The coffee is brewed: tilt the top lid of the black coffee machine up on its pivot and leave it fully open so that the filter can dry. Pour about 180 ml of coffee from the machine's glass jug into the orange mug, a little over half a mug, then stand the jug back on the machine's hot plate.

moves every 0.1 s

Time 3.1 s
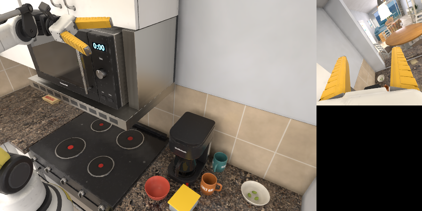C535 R455545411592507462463538415111e369547327

hold
R502502496
R504504491499498499500
R509510481498496498500
R514518471497493497500
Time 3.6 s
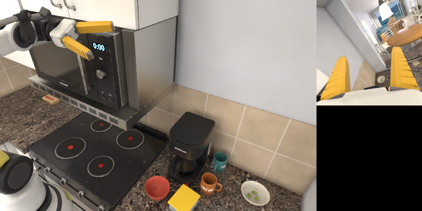C535 R457547407593505465465537414111e367549323

R522527469495490497500
R531534473494486496500
R537536484492483495500
R540534496491482496500
R539529506491482497500
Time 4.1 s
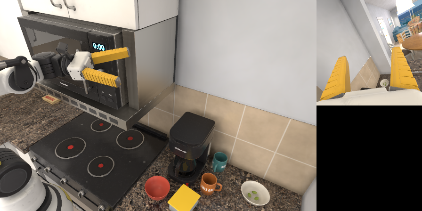C535 R474564396599495488489528405111e347558312

R540526512492482498500
R540526515491481499500
R539526517491480500500
R538527519491479501500
R537528521490479503500
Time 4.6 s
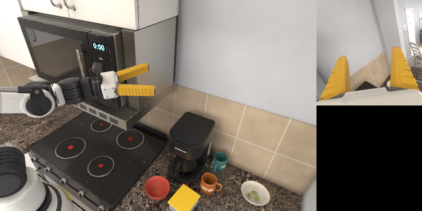C535 R496579405597493525525511404111e341552333

R535529521489478506500
R533528519489478508500
R529525514489478509500
R526523507488478510500
R521521501488478510500
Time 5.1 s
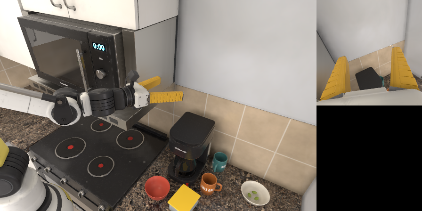C535 R512592412580514559560498420111e358545350

R515517494489478510500
R508513488491480510500
R502509484493482509500
R499505485495486506500
R498503489496490504500
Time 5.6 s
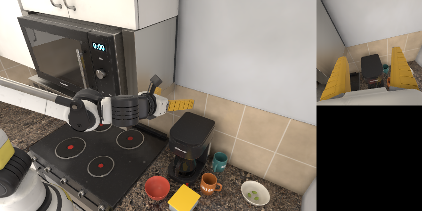C535 R514597406555532577582499442111e373543355

R498501494498494503500
R499500498
hold
hold
hold
R500503500
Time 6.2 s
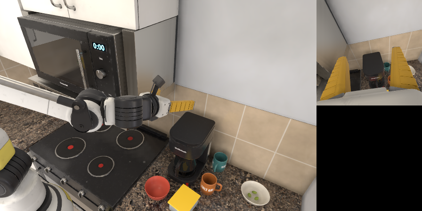C535 R514598404552534579584500445111e375543355

R500507500e500507500
R500511500e499513500
R500515500e499517500
R500518500e500519500
R500523500e501521500
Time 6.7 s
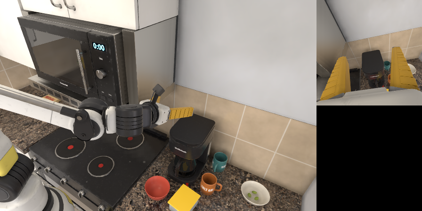C535 R514606404552534579584500445111e376550355

R500526500e502521500
R500525500e502521500
R500523500e501521500
R500522500e500521500
R500520500e500521500
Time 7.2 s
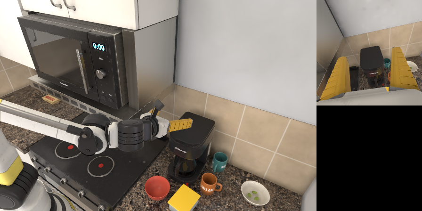C535 R514617404552534579584500445111e376561355

R500520500e500521500
R500520500e499521500
R500521500e500521500
R500521500e500522500
R500521500e500521500
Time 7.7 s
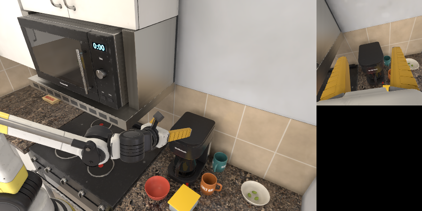C535 R514629405552534579584500445111e376572355

R500521500e500521500
R500522500e500521500
R500521500e500521500
R500520500e500521500
R500521500e500521500
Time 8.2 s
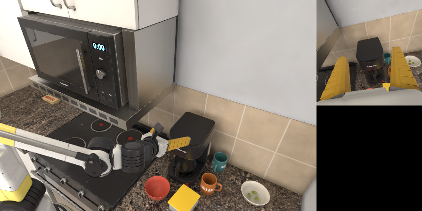C535 R514641405552534579584500445111e376583355

R500521500e500522500
R500520500e500521500
R500521500e500521500
R500522500e500521500
R500521500e500522500
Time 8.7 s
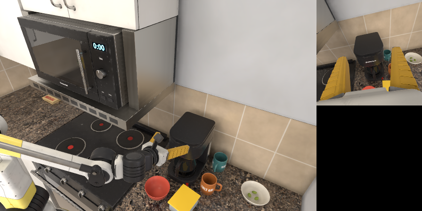C535 R514651405552534579584500445111e376594355

R500521500e500522500
R500521500e500522500
R500522500e500522500
R500522500e500522500
R500521500e500521500
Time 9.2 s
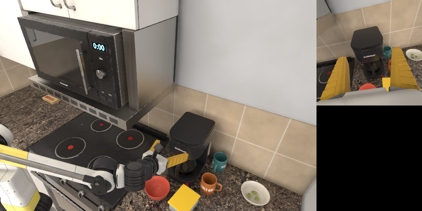C535 R514663405552534579584500445111e376606355

R500519500e499521500
R500516500e498521500
R500511500e498516500
R500506500e499508500
hold
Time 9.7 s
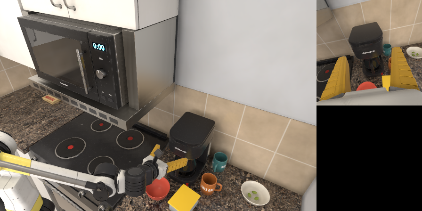C535 R514669405552534579584500445111e375615355

hold
R501504503500500499476
R503508507501500499460
R505512512502500499460
R506515516502499499460
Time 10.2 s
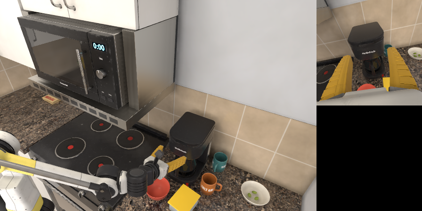C535 R515673408552532579584500445080e378614355

R507516517502499499460
R507516516502500499460
R506516516502500499460
R507516517501500499464
R507516517501500499500
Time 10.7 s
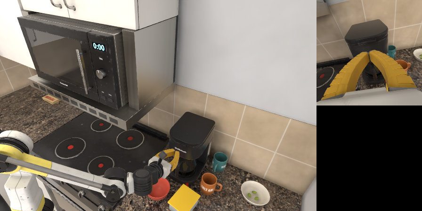C535 R519681417552528581584500446000e388615356

R507514516502500499500
R507510516
R509505515
R509502515
R508499513
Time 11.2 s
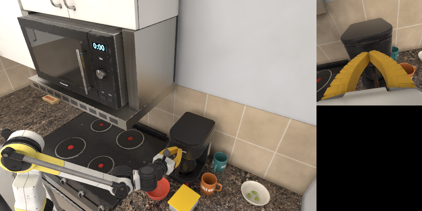C535 R523685425552526581584500446000e396617358

R505494509
R502490505
R501486501
R501483500
R500480500
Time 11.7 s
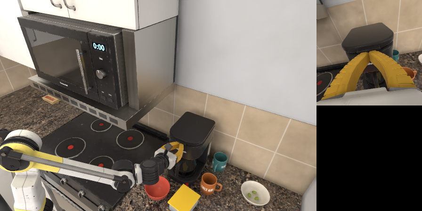C535 R525678427552527581584500446000e394616358

R500477501
R501472502
R503466504500500500500
R505460508499500500500
R508455512
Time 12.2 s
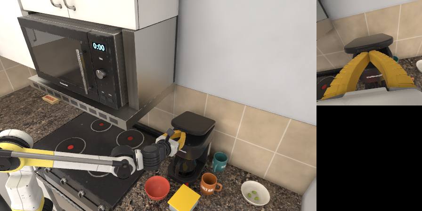C535 R527660430552528581584500446000e388615357

R510454517500500500500
R513454520
R515456524
R517459527
R519463531502500499500
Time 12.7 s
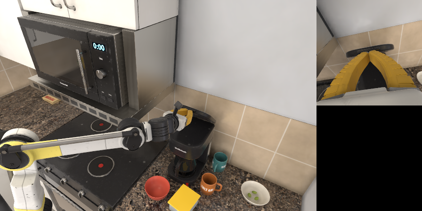C535 R534637442552530580584500446000e392616359

R522466534503500498500
R524470538504500497500
R525475540504500497500
R525481541504500498500
R526484541504500498500
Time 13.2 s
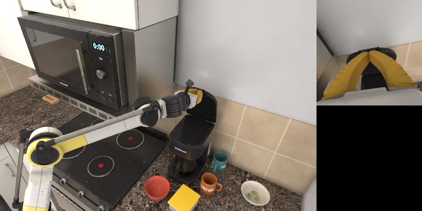C535 R545624459552525582584500446000e409621367

R525490539503500498500
R523495537503500498500
R520500531
R517501526502501498500
R513500520
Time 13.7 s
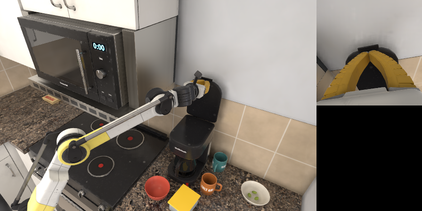C535 R557621478553521582584500446000e424631377

R510500517502500499500
R508502513
R506502509
R502500504
hold
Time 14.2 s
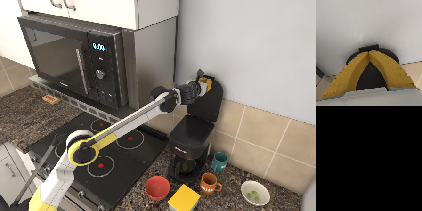C535 R560621483553519583584500446000e430637382

R501500500
hold
R500500499
R499501495
R497501489
R494502480
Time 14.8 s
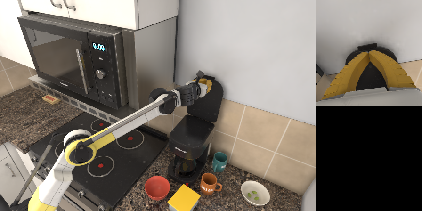C535 R560621480553519583584500446000e429635380

R491504471
R485508463499500501500
R481512457498500501510
R476516455499500501508
R474520455499501501510
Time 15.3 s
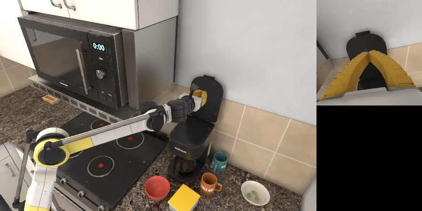C535 R550628459553519582584500445000e413623369

R471523457499502500500
R470526460500502500515
R471529463500504500500
R471532465500505499503
R471534467501506498500
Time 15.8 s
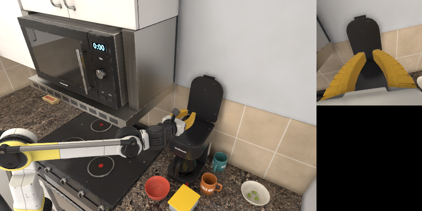C535 R534642438560516579580499440020e391616359

R472537469502508498500
R474541470503510498500
R473542471503512498500
R475545474503515497500
R478547477503518496503
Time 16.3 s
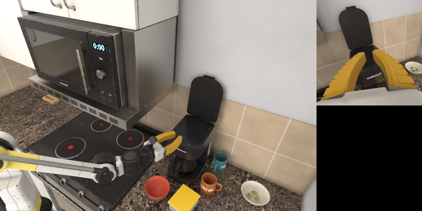C535 R520665423576507565565500424020e376614355

R481547482504521495500
R485544487503522496500
R488543493502523497500
R491540499501522499500
R494538502500522499500
